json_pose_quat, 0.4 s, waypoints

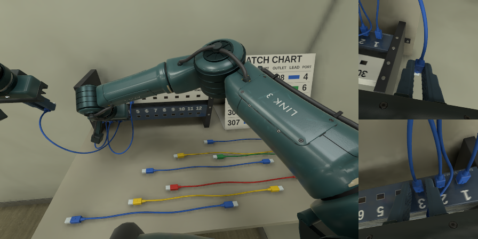R 596 59 95, 63 -12 -77, 20 98 0, 23. L 577 240 198, 52 -12 -85, 23 97 0, 13. Base. Head -17 39. Camera 111 -25 445, 74 -23 -63, -30 -95 0
{"right": {"position": [0.596, 0.059, 0.095], "rotation": [0.338, 0.093, 0.936, -0.031], "gripper": 0.023}, "left": {"position": [0.577, 0.240, 0.198], "rotation": [0.275, 0.110, 0.955, -0.032], "gripper": 0.013}, "base": [0.000, 0.000, 0.000], "head": [-0.301, 0.681]}

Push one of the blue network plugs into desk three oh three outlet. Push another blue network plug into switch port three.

{"right": {"position": [0.583, 0.061, 0.108], "rotation": [0.338, 0.093, 0.936, -0.034]}, "left": {"rotation": [0.272, 0.106, 0.956, -0.031], "gripper": 0.007}}
